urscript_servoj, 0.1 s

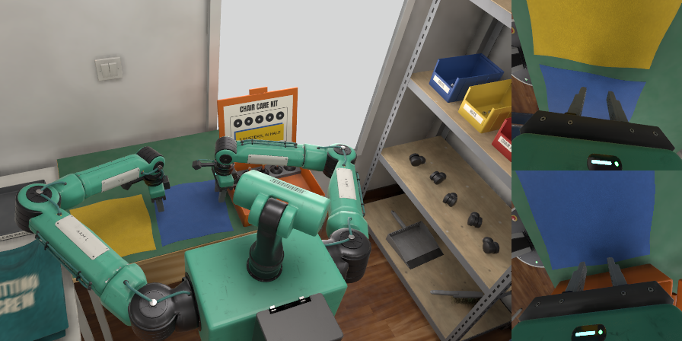R joints 82 29 -86 100 84 -88 -17, 574 -73 914, 0 7 -100, 100 -5 0, 41. L joints 100 35 -109 100 -81 71 -32, 592 137 915, 0 -8 -100, 100 -6 0, 40. Torso joints 601. Base. Camera -433 291 2137, 63 -31 -71, -36 -93 9
servoj([1.4388, 0.5141, -1.4952, 1.7488, 1.4748, -1.5313, -0.2948]) # right
rq_move(160) # right
servoj([1.7520, 0.6062, -1.9095, 1.7370, -1.4195, 1.2451, -0.5500]) # left
rq_move(162) # left
set_torso([0.601])
set_base([0.000, 0.000, 0.0000])

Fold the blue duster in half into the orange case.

servoj([1.4233, 0.5178, -1.5026, 1.7430, 1.4616, -1.5185, -0.3171]) # right
servoj([1.7365, 0.6050, -1.9171, 1.7394, -1.4354, 1.2299, -0.5310]) # left
